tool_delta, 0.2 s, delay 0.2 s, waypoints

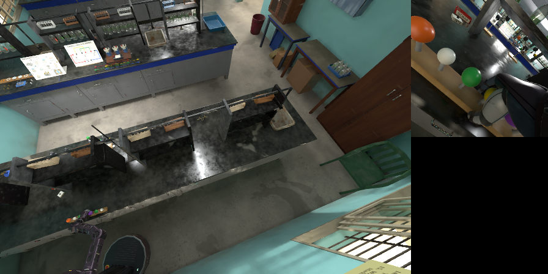R -1161 1719 -7, 0 100 1, -30 -1 95, 34, tips 13 17 104, 18 63 105, 3 64 105, -11 64 102, -23 61 92. Base. Camera 1736, 0 89 45, 100 0 0

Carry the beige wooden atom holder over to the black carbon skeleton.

R499502490501500499485t504536486i499479494m500489497r500496499l500498500
